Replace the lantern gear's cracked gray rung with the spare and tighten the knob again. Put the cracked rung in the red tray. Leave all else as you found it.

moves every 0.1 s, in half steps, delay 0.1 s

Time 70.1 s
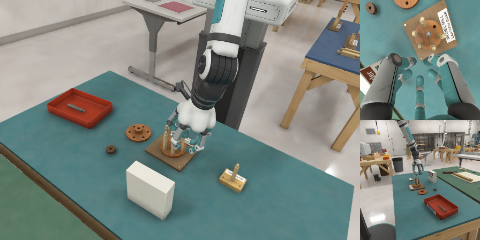C539 R519624381483598508590519461035t500475646i524492647m515520646r485521647l475492646e538477430

R601498471493500486500
R600498473494500484500
R596498473494500484500
R589498474493500486500
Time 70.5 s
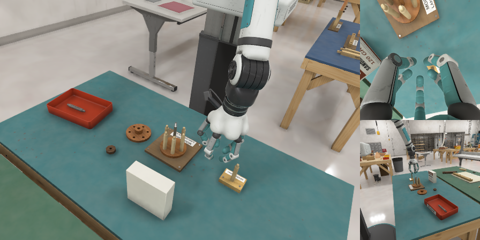C539 R544625373495600503592506460035t500475646i524492647m515520646r485521647l475492646e550477428

R568498480493500490500
R543498489496498494500
R519496497
R504498502
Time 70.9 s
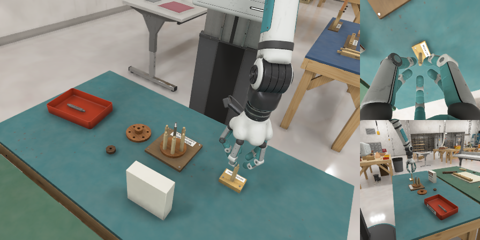C539 R555624370499600500592501461035t500475646i524492647m515520646r485521647l475492646e554478428

hold
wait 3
R498496504
R497496503
hold
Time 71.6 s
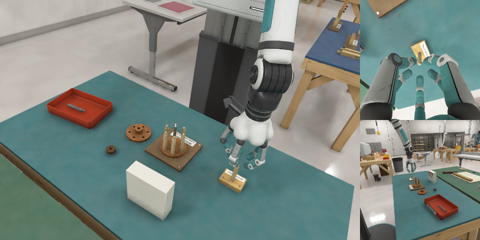C539 R555624370499600500592501461035t500475646i524492647m515520646r485521647l475492646e554478428

hold
hold
R499504502t500503500i497501500m498498500r503497500l502501500
R500510500t500505500i495501500m497497500r503496500l504501500
R500516500m497497500r503495500
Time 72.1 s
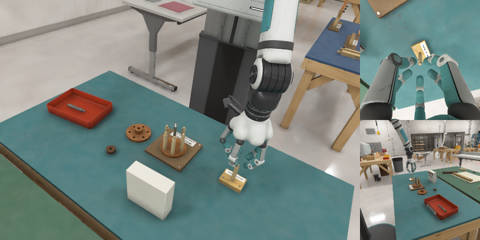C539 R554625370499600500592501461034t500475646i524492647m515520646r485520647l475492646e554478428

R500518500t500505500i495501500m497496500r503495500l504501500
R499518502t500505500i495502500m498496500r504495500l504501500
R499518502i495502500m498496500r504495499l504501500
R499516502t500505500i495502500m497496500r504495499l504502500
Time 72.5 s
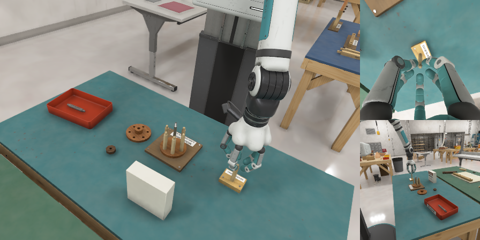C539 R554630370499600500592501461020t500482646i518494647m511515647r490514647l481493646e554482426

R499512502t500505500i495502500m497496500r504495500l504502500
R498506504t500505500i495502500m497496500r503496500l504502500
Rt500505500i495502500m497496500l505501500
R499498502t500503500i498500499m497496500l505501500
